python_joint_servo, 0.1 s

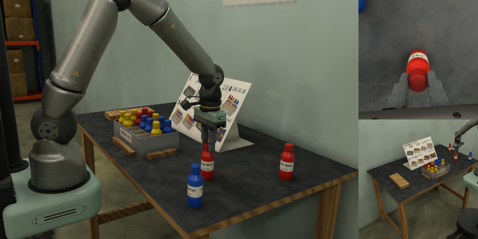R joints 26 22 17 114 -9 45 -5, 481 -96 112, 0 0 -100, 0 100 0, 26. Torso joints 522. Base. Camera -97 -867 482, 50 82 -28, 86 -52 1
arm.servo_j([0.459, 0.379, 0.293, 1.992, -0.154, 0.793, -0.081])
arm.gripper.move(0.026)
torso.move(0.522)
base.move(0.000, 0.000, 0.000)

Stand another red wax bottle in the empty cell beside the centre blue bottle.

arm.servo_j([0.459, 0.377, 0.293, 1.992, -0.153, 0.795, -0.081])
arm.gripper.move(0.000)
